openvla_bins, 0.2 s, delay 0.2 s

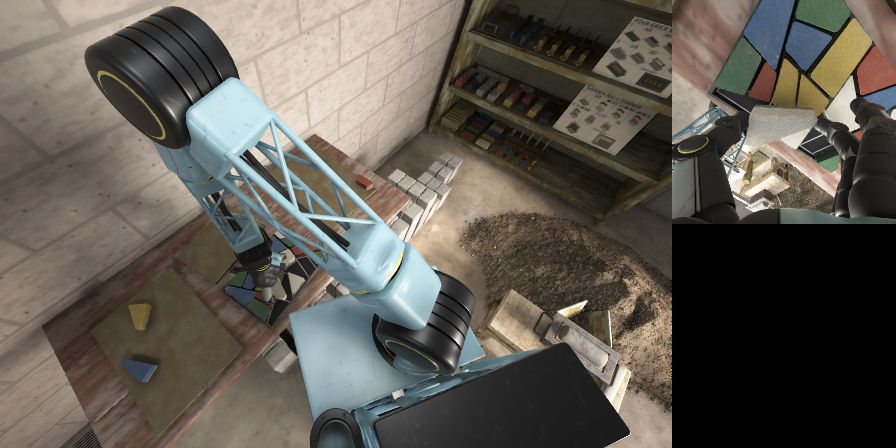R -217 202 961, 0 50 86, -4 -86 50, 86, tips 0 -58 176, 30 95 176, 0 51 178, -30 97 176. Base. Camera 1024, 0 -52 -85

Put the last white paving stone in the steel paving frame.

130 127 130 128 131 134 118 128 128 128 128 128 128 128 128 128 128 128 128 128 128 128
